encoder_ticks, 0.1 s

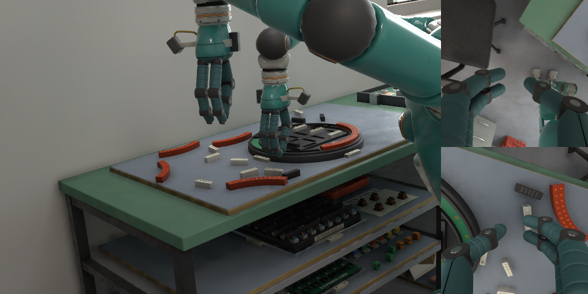R joints 127 45 -82 105 102 -82 9, 449 4 74, 0 4 -100, 21 98 4, 21, tips 0 -19 146, 12 19 147, -12 19 147. L joints 150 95 -95 105 -66 106 -49, 450 345 239, 1 5 -100, 0 -100 -5, 24, tips 0 21 145, 12 -20 146, -12 -20 146. Torso joints 354. Base. Camera 85 1278 463, 35 -89 -27, -94 -34 -9
3494,2566,1118,3245,3208,1110,2146,21,0,-19,146,12,19,147,-12,19,147,3753,3130,970,3239,1292,3250,1491,24,0,21,145,12,-20,146,-12,-20,146,354,0,0,2048

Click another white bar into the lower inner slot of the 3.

3483,2539,1121,3227,3192,1125,2127,21,0,-19,145,12,19,147,-12,19,147,3753,3130,970,3239,1292,3250,1492,23,0,21,145,12,-20,146,-12,-20,146,354,0,0,2048
